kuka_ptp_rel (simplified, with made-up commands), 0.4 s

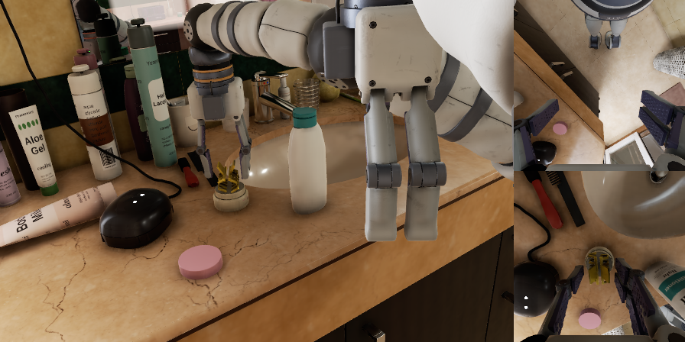R joints 147 -6 -63 61 50 -89 -141, 496 -400 926, 0 0 -100, -100 -7 0, 52. L joints 160 4 97 82 135 103 -92, 278 -45 1060, 0 0 -100, 0 100 0, 120. Torso joints 370. Camera 325 285 1241, 15 -89 -43, -99 -12 -10

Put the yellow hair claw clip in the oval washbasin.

R: PTP_REL {A1 -0.69, A2 -0.18, A3 1.15, A4 1.58, A5 0.15, A6 2.06, A7 -1.26}
R: GRIP(32.6)
